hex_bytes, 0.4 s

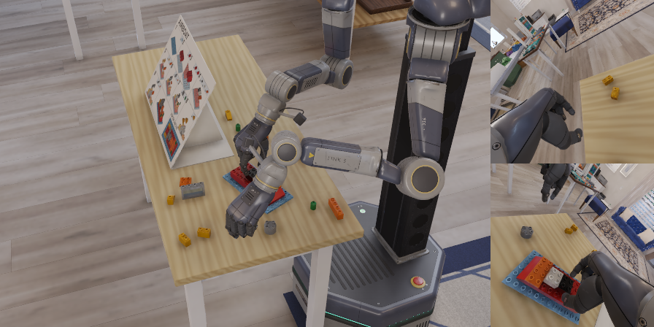R -1 1050 1190, 0 100 -1, -76 -1 -64, 22, tips 14 21 124, 15 71 125, 7 45 63, -10 42 56, -22 42 51. L -27 1018 933, -1 100 5, 78 -3 62, 18, tips 15 -23 124, 15 -68 125, 6 -43 74, -10 -40 66, -21 -39 59. Base. Camera 1111, -1 66 75, 100 2 0

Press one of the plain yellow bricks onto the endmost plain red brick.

5355C46BC77C90779CC1C80C7F87FF8008118007F37FA8618037F48438067E0838B815A090285179C7D8D9580180E8127F47B08168008008008018028107FD808807800800800
